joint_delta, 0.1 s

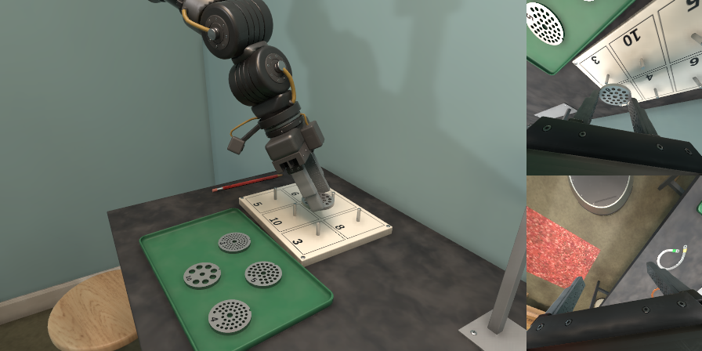R joints 124 -2 -114 95 -62 32 -173, 487 2 219, 0 0 -100, 0 100 0, 110. L joints -35 107 8 103 -35 -3 113, 494 585 81, 46 0 -89, 0 100 0, 53. Torso joints 687. Camera 569 62 356, -28 86 -42, 95 30 -3

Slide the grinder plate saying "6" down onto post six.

R500500500501500500500500 L583461440434474554421490
